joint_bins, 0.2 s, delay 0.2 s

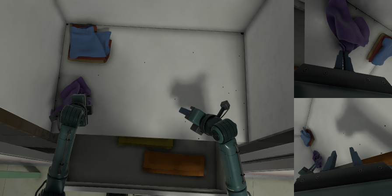R joints 14 17 -13 115 36 -90 52, 469 -134 897, 41 42 -81, -31 -77 -56, 42. L joints 14 17 -10 106 14 -94 107, 496 255 842, 40 2 -92, 92 6 40, 4. Torso joints 425. Base. Camera 237 15 1916, 27 0 -96, 5 -100 1

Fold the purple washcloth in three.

133 122 136 118 139 124 136 96 129 127 130 136 130 129 127 6 128 128 128 128
